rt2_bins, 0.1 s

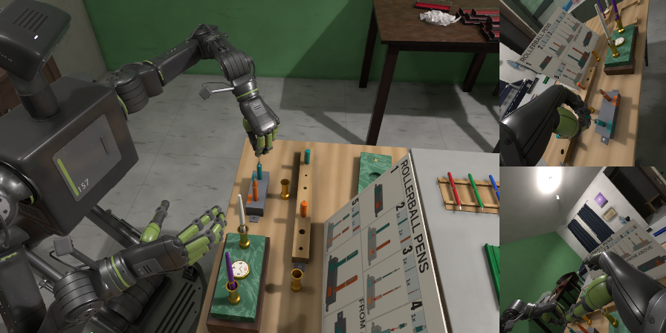R 426 -77 289, -1 100 0, 97 1 24, 96, tips 15 -12 123, 21 106 124, 4 106 125, -13 107 122, -28 104 102. L 405 263 147, 0 0 -100, -87 50 0, 3, tips 15 -36 124, 24 -54 125, 6 -54 125, -10 -42 58, -21 -41 53. Camera 726 -404 801, -34 64 -69, 91 42 -5

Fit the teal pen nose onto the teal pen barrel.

0 128 128 128 128 128 128 0 128 128 128 128 128 128 128 128 128 128 128 128 128 128 128 128 128 126 128 128 128 255 128 127 128 128 128 128 128 128 128 128 128 128 128 128 128
